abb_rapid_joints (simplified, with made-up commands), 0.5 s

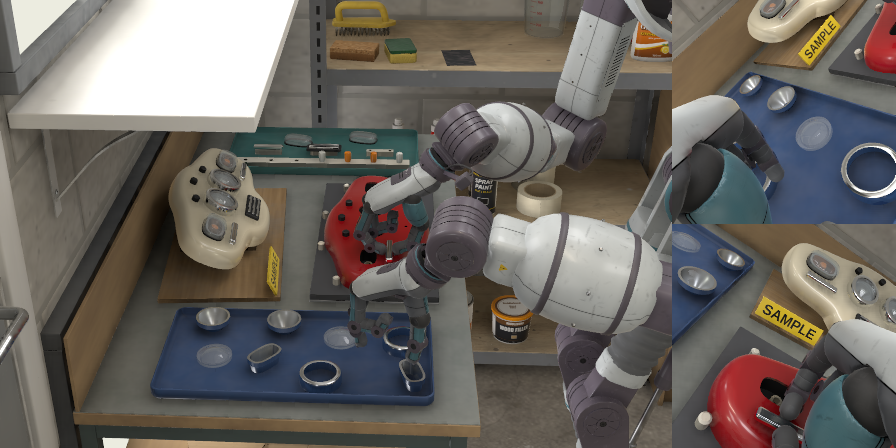R joints 19 11 -52 120 -20 -90 52, 457 87 51, 4 1 -100, 100 -4 4, 1, tips 25 42 134, 28 71 136, 9 56 79. L joints -7 36 13 122 50 -67 -17, 457 386 68, -1 0 -100, -90 43 1, 41, tips 22 -16 153, 21 -100 155, 8 -54 93. Torso joints 539. Base. Camera 451 1592 925, 6 -88 -48, -100 -6 -1
T_ROB_R: MoveAbsJ [19.0,11.4,-51.7,119.8,-20.0,-90.2,52.2], v10, fine, tool0;
T_ROB_R: g_MoveTo 0.5;
T_ROB_R: Set_thumb [25.2,42.4,133.6];
T_ROB_R: Set_index [27.7,71.1,135.9];
T_ROB_R: Set_middle [8.8,55.5,78.6];
T_ROB_L: MoveAbsJ [-7.0,36.0,13.3,121.8,49.7,-67.4,-17.3], v10, fine, tool0;
T_ROB_L: g_MoveTo 41.2;
T_ROB_L: Set_thumb [21.5,-15.5,153.5];
T_ROB_L: Set_index [21.5,-100.0,154.7];
T_ROB_L: Set_middle [8.4,-54.2,93.4];
Set_torso [539.4];
Set_base [0.0,0.0,0.0];

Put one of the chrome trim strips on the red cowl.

T_ROB_R: g_MoveTo 6.5;
T_ROB_R: Set_thumb [26.3,38.2,133.6];
T_ROB_R: Set_index [27.8,76.0,135.8];
T_ROB_R: Set_middle [8.8,55.6,78.6];
T_ROB_L: g_MoveTo 41.5;
T_ROB_L: Set_thumb [21.7,-15.2,153.5];
T_ROB_L: Set_index [21.4,-99.7,154.7];
T_ROB_L: Set_middle [8.4,-54.5,93.8];
Set_base [0.0,-0.2,0.0];
